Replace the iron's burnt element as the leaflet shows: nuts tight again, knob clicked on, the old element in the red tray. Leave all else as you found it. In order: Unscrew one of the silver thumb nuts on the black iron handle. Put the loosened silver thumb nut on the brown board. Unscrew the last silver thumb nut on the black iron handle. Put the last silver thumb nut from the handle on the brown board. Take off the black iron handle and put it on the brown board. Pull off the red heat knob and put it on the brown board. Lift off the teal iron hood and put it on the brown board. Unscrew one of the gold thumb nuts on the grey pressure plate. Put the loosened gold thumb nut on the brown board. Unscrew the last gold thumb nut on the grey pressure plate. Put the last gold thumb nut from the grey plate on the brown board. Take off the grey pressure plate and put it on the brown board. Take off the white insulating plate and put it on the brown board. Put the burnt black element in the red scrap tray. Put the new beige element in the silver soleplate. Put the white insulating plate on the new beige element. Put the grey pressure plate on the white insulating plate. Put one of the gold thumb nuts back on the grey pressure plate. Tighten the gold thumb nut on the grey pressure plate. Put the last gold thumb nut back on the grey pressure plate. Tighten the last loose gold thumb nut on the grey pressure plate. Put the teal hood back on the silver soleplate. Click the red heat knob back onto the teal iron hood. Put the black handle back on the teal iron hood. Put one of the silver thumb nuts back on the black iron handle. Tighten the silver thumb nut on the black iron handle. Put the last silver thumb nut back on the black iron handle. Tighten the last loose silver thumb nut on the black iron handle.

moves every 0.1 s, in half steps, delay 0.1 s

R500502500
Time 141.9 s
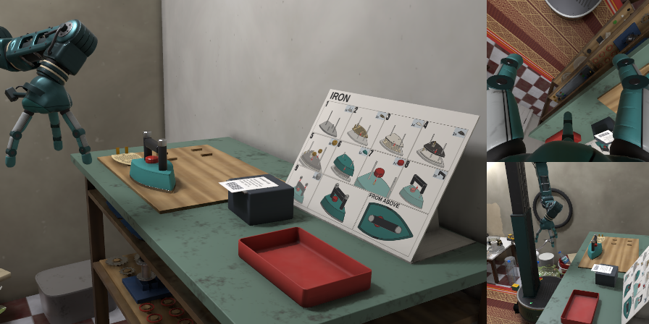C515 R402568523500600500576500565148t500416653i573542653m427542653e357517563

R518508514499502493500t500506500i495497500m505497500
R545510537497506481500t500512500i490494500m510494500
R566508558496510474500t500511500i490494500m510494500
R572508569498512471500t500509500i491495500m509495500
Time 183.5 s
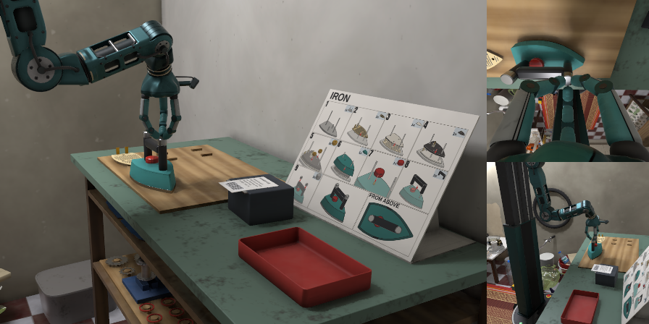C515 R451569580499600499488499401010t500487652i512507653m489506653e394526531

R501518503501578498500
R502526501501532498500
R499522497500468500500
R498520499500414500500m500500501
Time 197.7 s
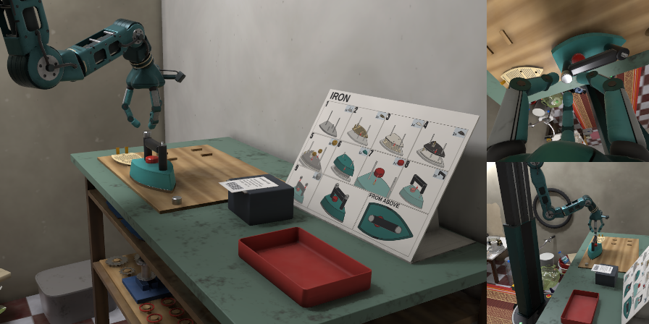C515 R438567605500600500461500408034t500475652i522513652m478513652e393525537

hold
hold
hold
hold
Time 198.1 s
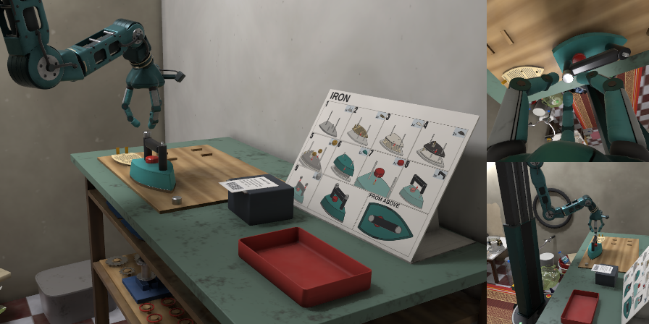C515 R438567605500600500461500408034t500475652i522513652m478513652e392525537

R500514500500494500500t500505500i495497500m505497500
R500520500500490500500t500511500i490495500m510494500
R500522500500488500500t500505498i493496497m507496497
R500520500500490500500t500518491i477487486m523487486
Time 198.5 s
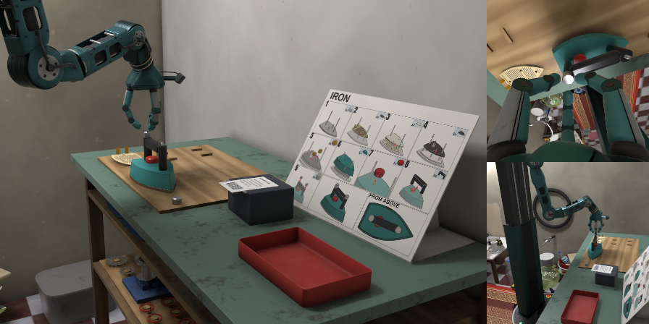C515 R438568605500600500464500407025t500479652i518510653m482510653e393525537

R500524500500502500500t500503500i498499500m502499500
R500526500t500508498i491495496m509495496
R500520500500468500500t500518489i477487482m523487482
R499520497498420499500t500520487i476486481m524486481
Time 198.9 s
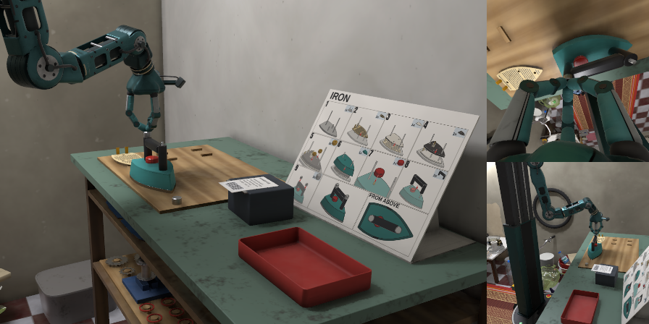C515 R438571605500600501465501406001t500489650i507504648m493504648e392525537

R499520497497388501500
R500520496497378501500t500519488i477486481m524486481
R501518494499372502500t500519488i476486480m525486480
R501518494499374502500t500520487i475486479m526485479
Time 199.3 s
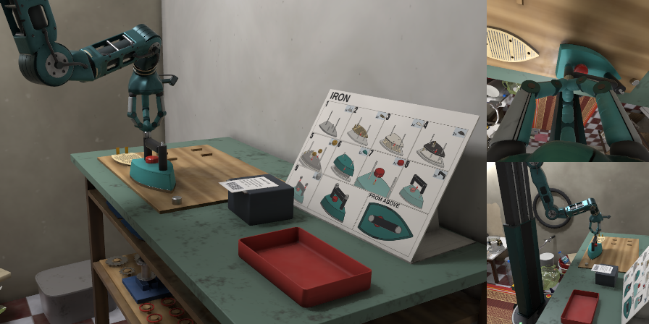C515 R438571606501600500532500405000t500492648i505503647m494503647e398524541

R502510495497406501500t500491505i508505506m492504506
R504498495497448501500t500499501i500500501m501500501
R504496495497516501500t500511494i485492491m514492491
R501500498499578502500t500499500i501501501m498501501
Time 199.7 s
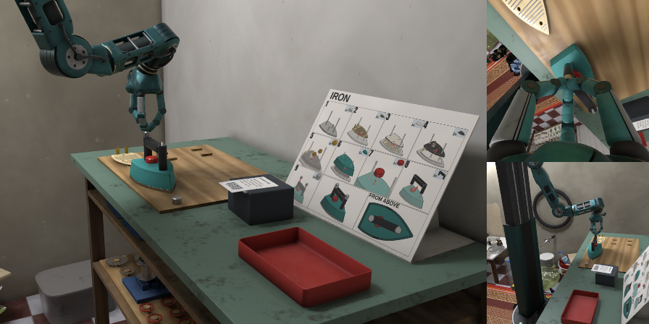C515 R437570605501600500583500445002t500489651i507504649m493504649e406521548

R496504498499616502500t500495503i506503504m494503504
R496504498500624500500
R498504499501626498500
R500506500501624498500
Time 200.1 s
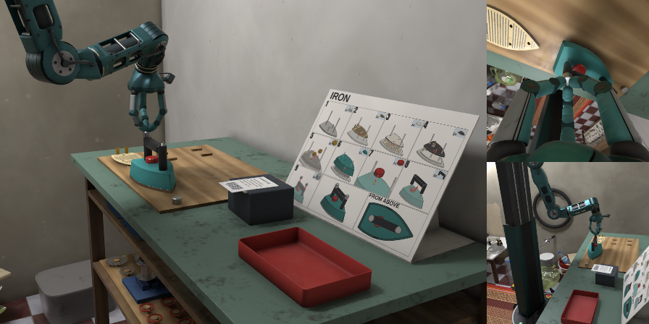C515 R438570605499600499529499404008t500487652i510506652m489506652e399524541

R501514503501592498500
R501524503502550496500
R502524501501484498500
R500522500500424500500
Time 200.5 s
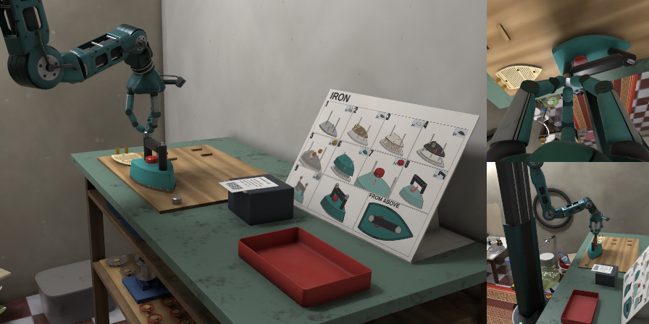C515 R438571605500600500465500406010t500487652i512507652m488507652e392525537

R500520500497388501500
R500520500497374501500
R500520500499370502500
R500520500499372502500
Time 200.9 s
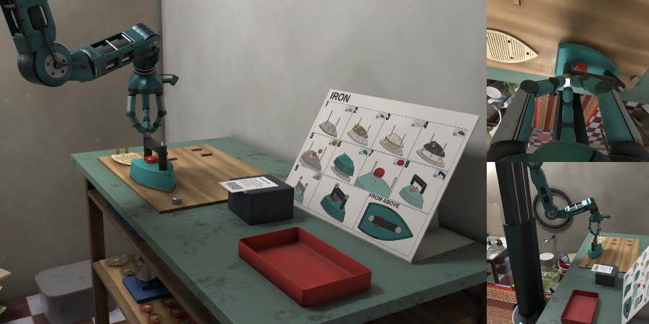C515 R438571605501600500540499409011t500486652i511507652m488507652e401523543

R500512500501400503500t500499501i501501501
R500500500499440502500
R500498500499508502500i501501501
R499500502499572502500
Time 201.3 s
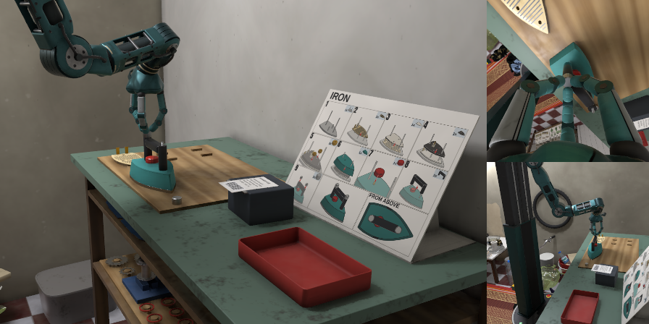C515 R438570605501600500583499445012t500485653i512507652m488507653e406521548

R498504499499612502500t500501500
R497504497500624500500
R496504498501626498500i499500500
R499506502501624498500
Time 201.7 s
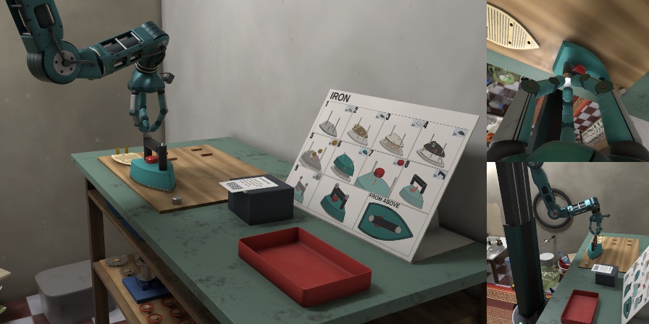C515 R438570605499600499531499405012t500486653i513507653m488507653e399524541

R501514503503596499500
R501524503503556499500
R500524500501492498500
R498522499498428499500
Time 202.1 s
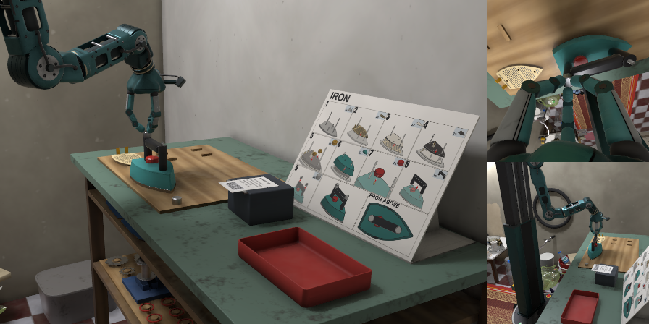C515 R438570605500600501465500406011t500486653i512507652m487507653e392525537

R498522499497388501500t500500499
R500522500497374501500
R501520498499372502500
R501520498499372502500m501499500
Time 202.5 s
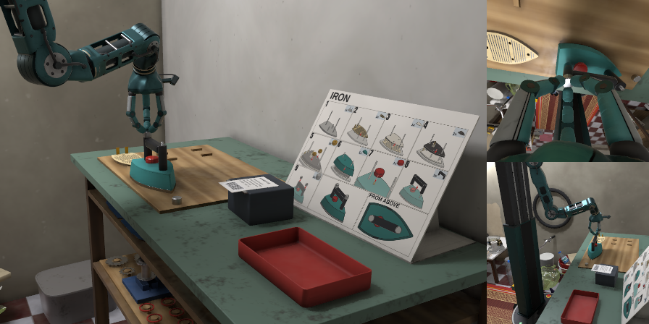C515 R438571605501600500527500404011t500486652i512507652m487507652e398524541

R501512498499396502500
R500502500500434504500t500501500
R500498500500500504500i501500501
R500500500499566502500
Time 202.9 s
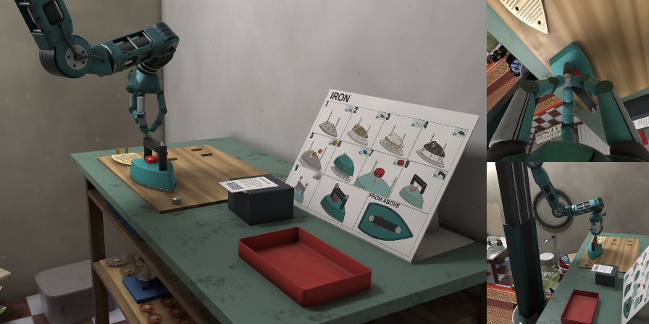C515 R438570605501600500583499444012t500486652i512507652m488507652e406521548

R498502499500608500500
R496504498501624498500i500500499
R496504498501626498500
R500506500501624498500
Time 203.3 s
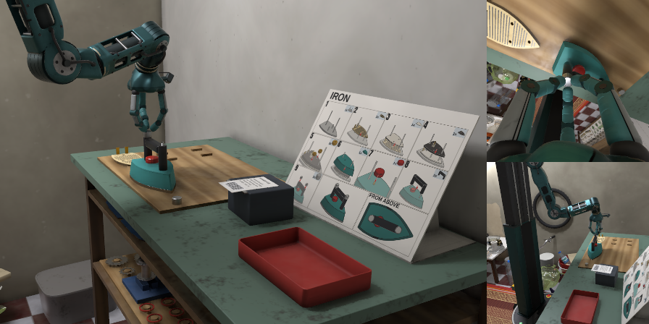C515 R438570605500600499533499406011t500486652i512507653m488507652e399524541

R501512503503598499500
R501524503503560499500
R499524502500498500500
R498520499498436499500
